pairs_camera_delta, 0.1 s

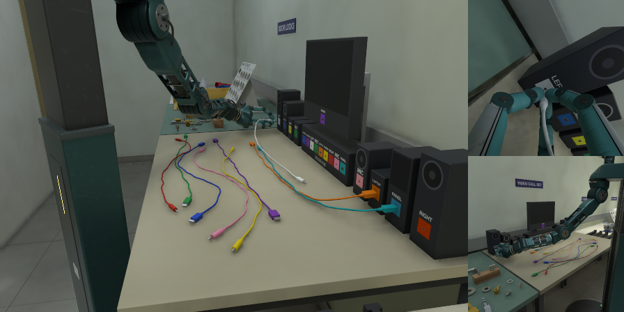R 161 -159 1499, 98 9 20, 21 -22 -95, 5, tips 0 -12 152, 6 4 151, -11 6 151. Base. Camera 1210, -3 -95 -30

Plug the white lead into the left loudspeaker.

position x=+2 y=-1 z=+1 grip=-5 thumb thumb_x=-2 thumb_y=+13 thumb_z=-6 index index_x=-15 index_y=-8 index_z=-10 middle middle_x=+15 middle_y=-8 middle_z=-9 | base forward=+0 left=+0 turn_left=+0.0
